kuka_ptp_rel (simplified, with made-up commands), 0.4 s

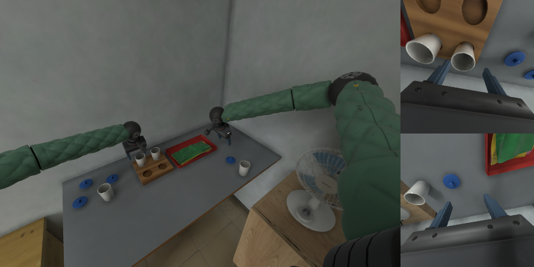R joints 101 55 -124 99 -106 75 -54, 796 -466 146, 8 -33 -94, 97 23 1, 74. L joints 79 24 -96 82 66 -74 76, 914 39 105, 25 6 -97, -23 97 0, 76. Torso joints 853. Base. Camera 149 -39 743, 75 -31 -58, -38 -92 0

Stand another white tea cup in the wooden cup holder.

R: PTP_REL {A1 -0.01, A2 0.04, A3 0.00, A4 -0.03, A5 0.01, A6 -0.04, A7 -0.06}
L: PTP_REL {A1 0.94, A2 8.34, A3 -0.97, A4 10.89, A5 -0.83, A6 -0.58, A7 2.59}
